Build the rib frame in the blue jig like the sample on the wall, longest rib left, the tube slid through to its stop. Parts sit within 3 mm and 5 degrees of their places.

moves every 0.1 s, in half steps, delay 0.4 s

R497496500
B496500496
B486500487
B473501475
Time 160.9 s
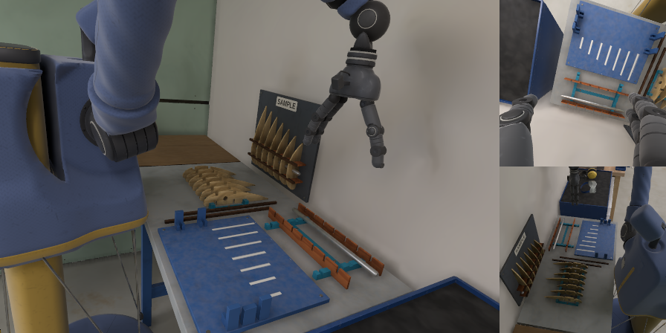C519 R558541420500600501437499578152t500408677i515590678m485590678e470446350

R488494493 B460502464
B449503454
B441503446
B437504441
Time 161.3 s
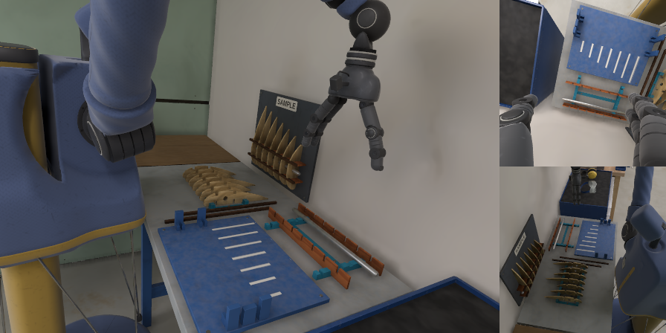C519 R555542414499600500439499579152t500408677i515590678m485590678e466446348

B435504439
B437504442
B443504447
B451503455
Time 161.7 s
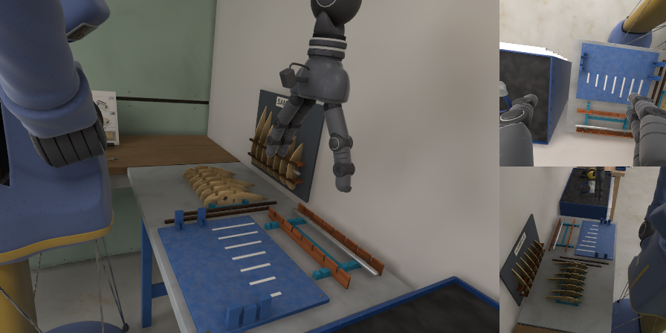C519 R525541377500600501450499587152t500408677i515590678m485590678e433446326

B463502465
B476501478
hold
hold
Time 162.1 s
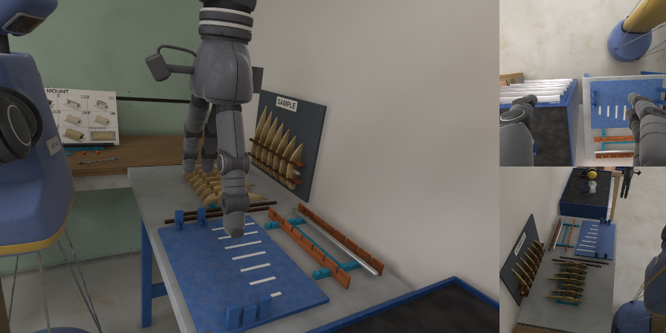C519 R488541341500600501465499594152t500408677i515590678m485590678e388446304

hold
hold
hold
hold
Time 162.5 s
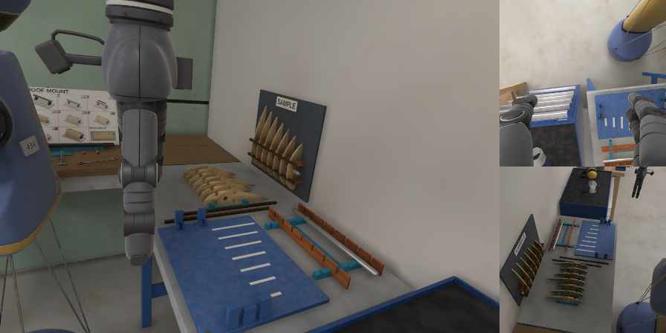C519 R474541330500600501470499595152t500408677i515590678m485590678e368446297

hold
hold
hold
hold
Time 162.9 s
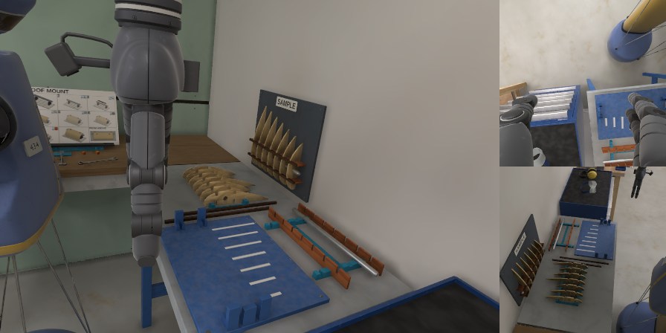C519 R474541330500600501470499595152t500408677i515590678m485590678e367446298

Rt500501500i500499500m500499500
R496498505t500509500i500491500m500491500
R500500507t500512500i500488500m500488500
R500500507t500511500i500489500m500489500
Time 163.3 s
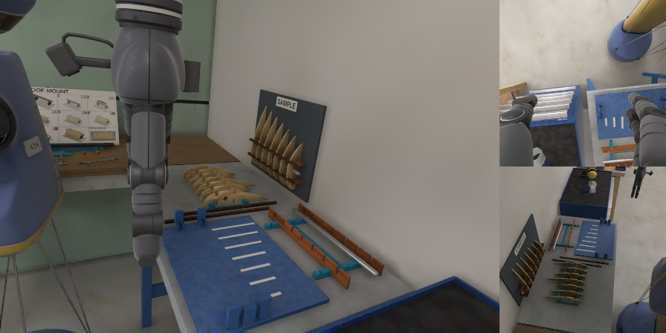C519 R475542330500600501470499595152t500408677i515590678m485590678e368446298

Rt500509499i500490499m500490499
Rt500507500i500489500m500489500
Rt500506500i500489500m500489500
Rt500506500i500489500m500489500
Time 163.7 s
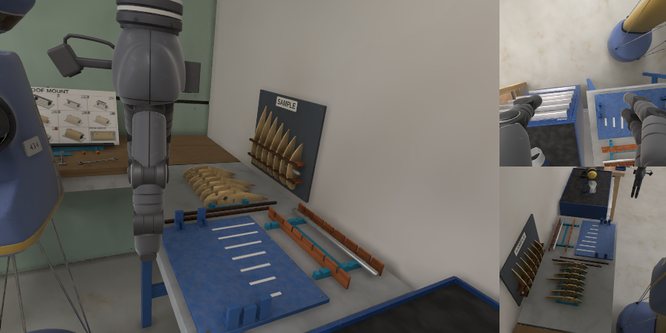C519 R475542331500600501470499595139t500418677i515580679m485580679e368446298

Rt500507500i500489500m500489500
R496494502t500507500i500489500m500489500
R495494504t500508500i500489500m500489500
R495494504t500508500i500489500m500488500
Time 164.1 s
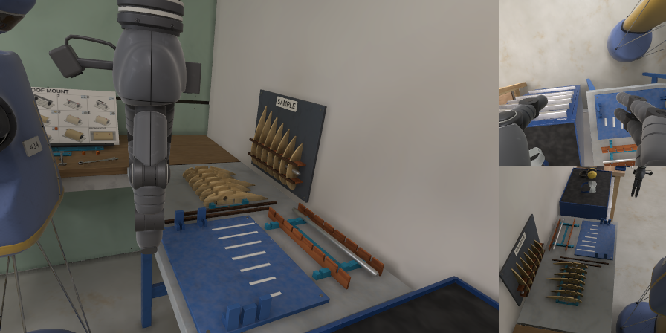C519 R475542331500600501470499595118t500427677i515567678m485567678e368446298

Rt500509500i500488500m500488500
Rt500509500i500488500m500488500
Rt500509500i500488500m500488500
Rt500509500i500488500m500488500
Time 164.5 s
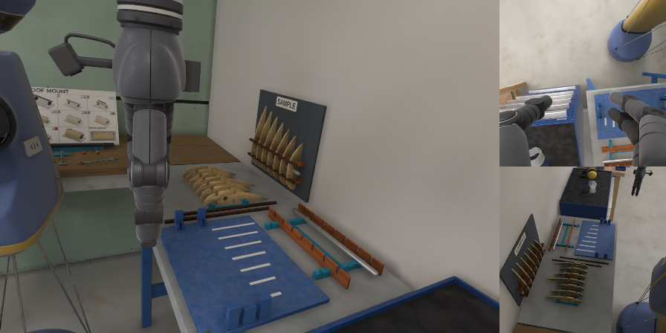C519 R475541331500600501470499595096t500436677i515554678m485554678e368446298

Rt500511500i500488500m500488500
R497498500t500511500i500487500m500487500
R496500499501502498500t500512500i500487500m500487500
R497500498503504500500t500512500i500487500m500487500
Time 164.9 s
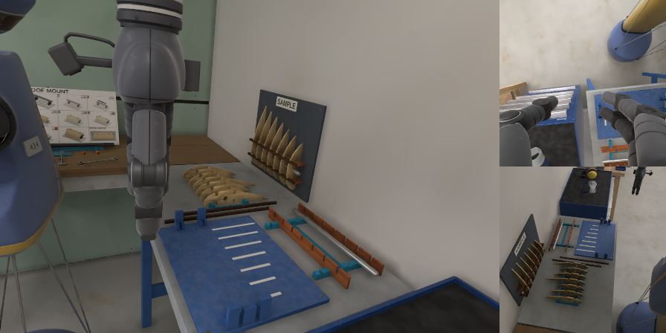C519 R475541331500600501470499595072t500446677i515541678m485540678e368446298

R495502496503504500500t500513500i500494500m500494500
R495502496503504500500t500513500i500494500m500494500
R495504496503506500500t500513500
R496506495504506498500t500502499i500497499m500497499
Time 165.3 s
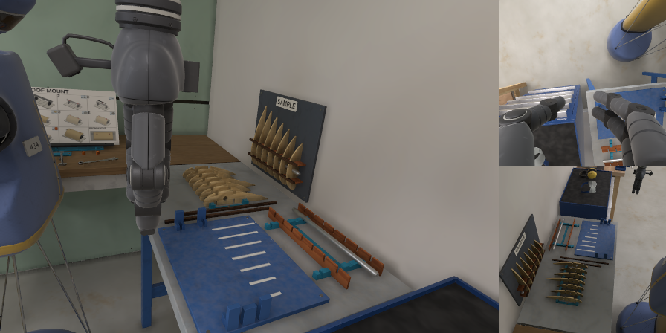C519 R474542331500600501471499596044t500460677i515526679m485526679e368446297

R496508495504506498500t500507497i500493497m500493497
R496508492504508498500t500505500i500499500m500499500
R496510492506510499500t500509498i500495499m500495499e498532469
R495512494507510498500t500513496i500491497m500491497e496538465
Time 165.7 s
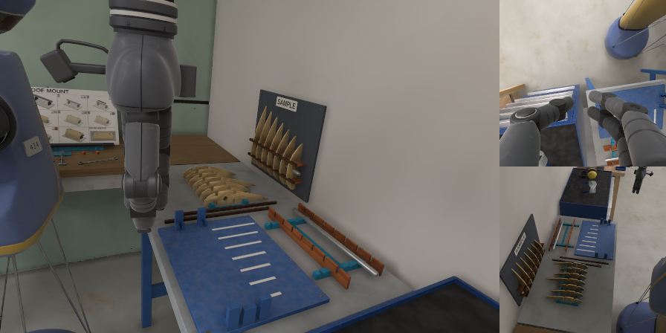C519 R474543330500600503474497596023t500473677i515519679m485519679e367448295

R496514495508510499500t500501501i500502501m500502501e496540465
R498514493508510499500t500497502e497540468
R498516493508510499500e498542466
R496518495508512499500e498544466
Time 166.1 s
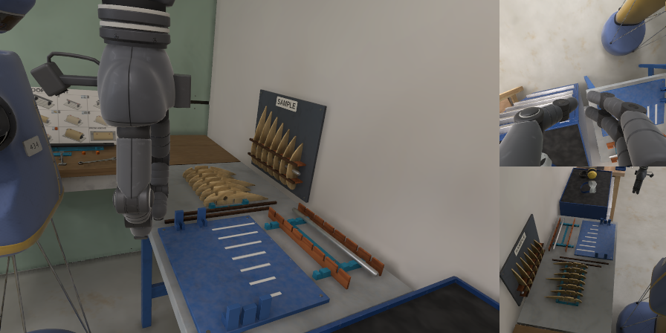C519 R474546328502600508480493598011t500481675i515515677m485515677e366453290

R498520496508512499500i500501500e499548464
R500522497510512500500m500501500e502550464
R501522498510512500500e502552464
R500524500510514500500e503556465
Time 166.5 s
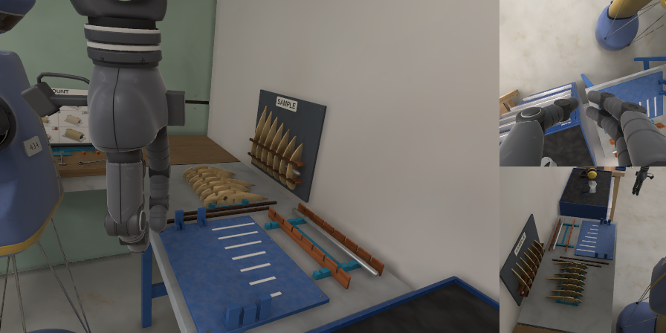C519 R474549327503599513486488598012t500482676i515517678m485516678e364461284

R500524503510514500500e505560464
R502526507512514501500e506562465
R506528509512514501500e509562467
R507530510512512501500e512566467
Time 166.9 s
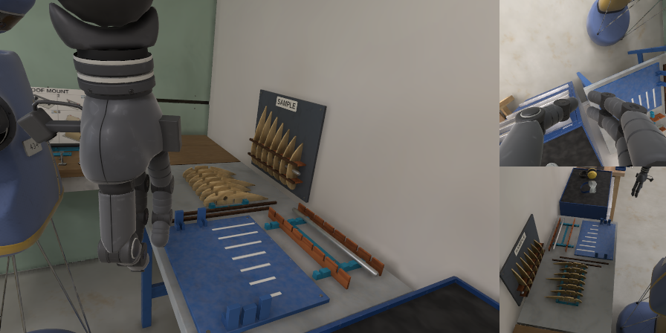C519 R475555326505598520496480598014t500481676i515517678m485518678e364471276

R508528513513512502500e515568469
R509528519512512504500e517568470
R511530523512514504500e520570473
R513528527512514504500e523568475
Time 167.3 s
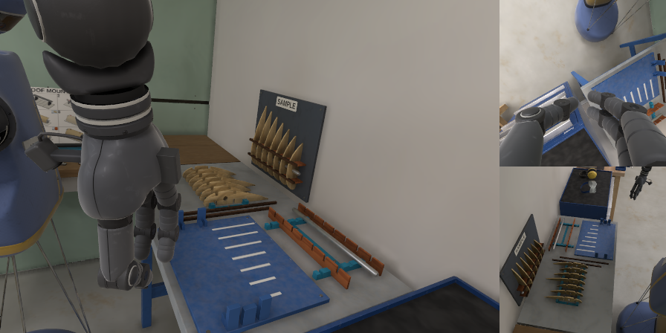C519 R476561327506596528506472596014t500481676i515517678m485518678e365483269

R515530531512512504500e525572476
R515528533514510505500e528572479
R517528537514510505500e533574482
R518526543514510505500e538574486
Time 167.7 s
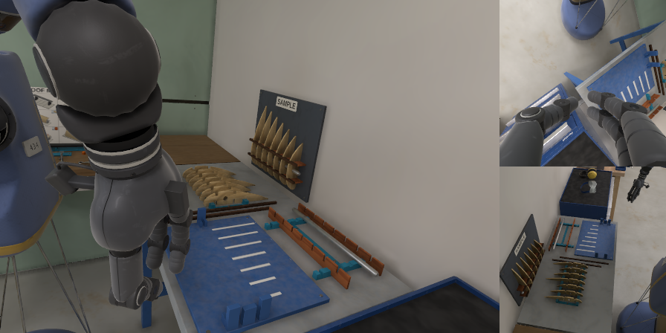C519 R479568331507593536516463592014t500481676i515517678m485518678e368497263

R519524549511510506500e541572488
R521520553511510506500e546566494
R521518555512508507500e547564497
R523516559512508507500e547560500
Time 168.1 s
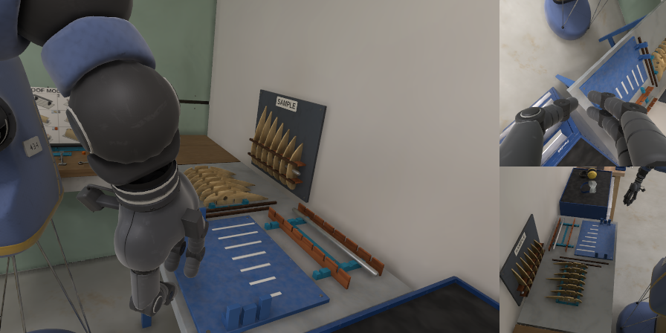C519 R483574339507589544524456586014t500481676i515517678m485518678e375512259

R523514564510508507500e554554505
R522512568510506507500e557550510
R521510570510504507500e559548514
R519508571508504506500e558544516
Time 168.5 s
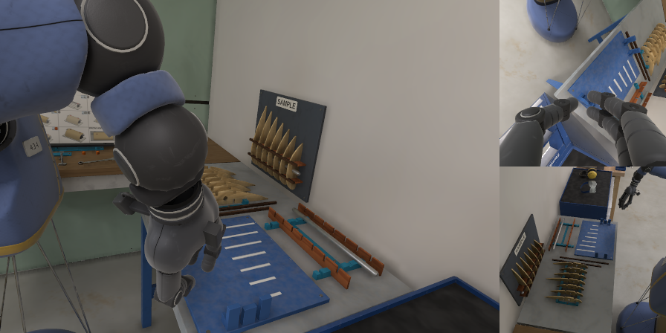C519 R487579350505586551532450580014t500481676i515517678m485518678e385527257

R520504574507504508500
R518504573507502508500
R517504572507500508500
R517504572505498506500e557524524
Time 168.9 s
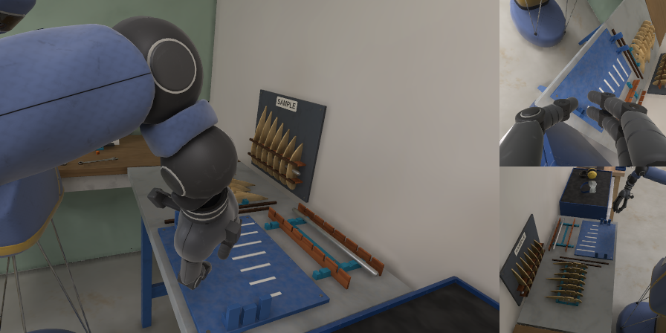C519 R492582364503582557538447576014t500481676i515517678m485518678e398539259

R515504571504496505500e558518526
R513504569502494504500e557510527
R512506568502494504500e553508529
R510504567502494504500e554504528
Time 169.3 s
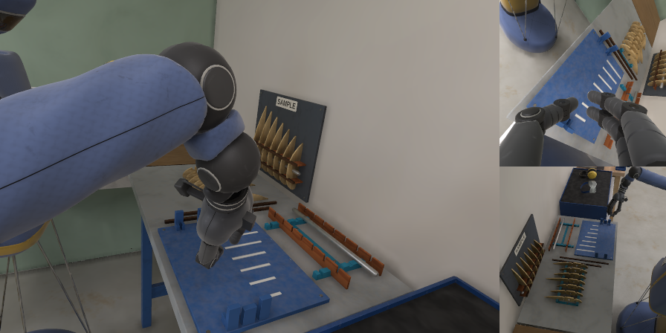C519 R496583379499580560542446573014t500481676i515517678m485518678e412547264

R509506566499492504500
R507506565498492503500e557498534
R507504565498492503500e549484534
R506498562499492502500e546482532
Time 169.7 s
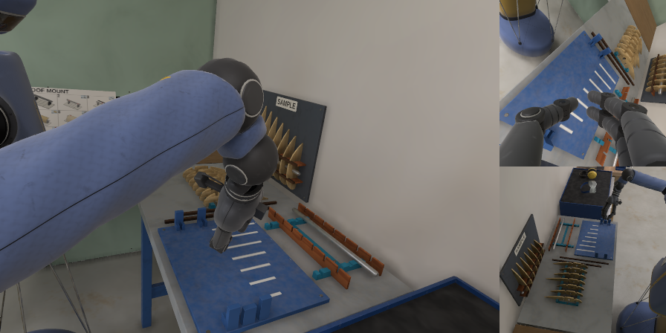C519 R500585393493579561541446574014t500481676i515517678m485518678e426550270

R503498560496492502500e549484538
R504500558494494501500e547480537
R503500557494494501500e544478538
R502498554494494501500e542474538
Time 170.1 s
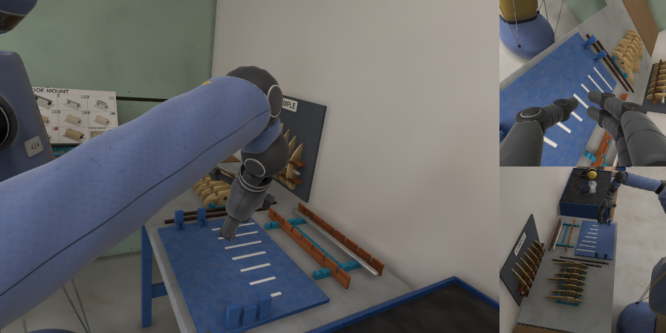C519 R502586406487579559538449577014t500481676i515517678m485518678e438549278

R502498551493494500500e540470540
R503496550491494498500e540466540
R500496547490494500500e539460541
R500496544490494500500e536460542
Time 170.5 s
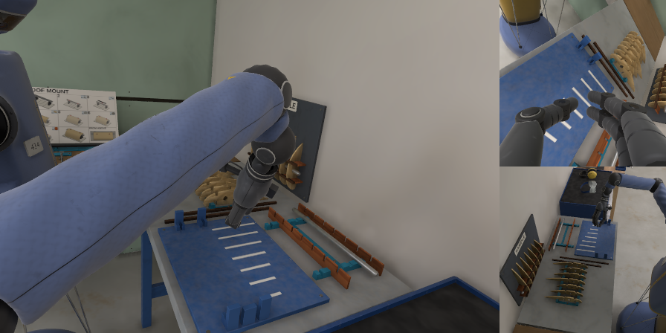C519 R503587417484581556535452580014t500481676i515517678m485518678e449544286

R500496540490494497500e532460541
R501494536490496497500e529460541
R501494533488498499500e528456543
R502494531487498498500e525452541
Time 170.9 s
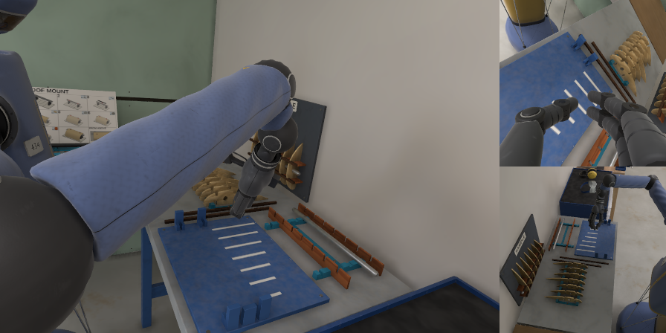C519 R504587428481585549531458585014t500481676i515517678m485518678e458537296

R501494528488498496500e520452540
R502492524488498496500e517452537
R503492520488498496500e516452539
R504490518486498495500e513450537
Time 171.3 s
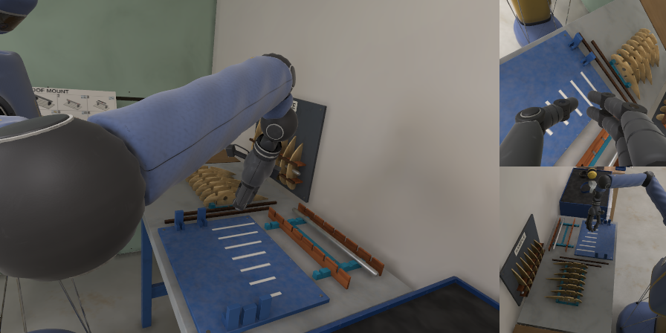C519 R504587435480589542528464589014t500481676i515517678m485518678e465528304

R505490516488500493500e510450537
R506490512488500493500e506452532
R506490509488500496500e505452531
R505490506488500496500e503454532
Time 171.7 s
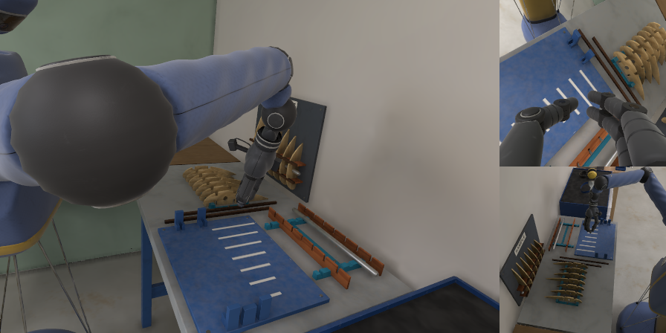C519 R506586439481592534526472592014t500481676i515517678m485518678e469517313

R506488505488502493500e500454530
R506486505488502493500e499456529
R508486503489502494500e499458529
R507486500489502494500e497460528
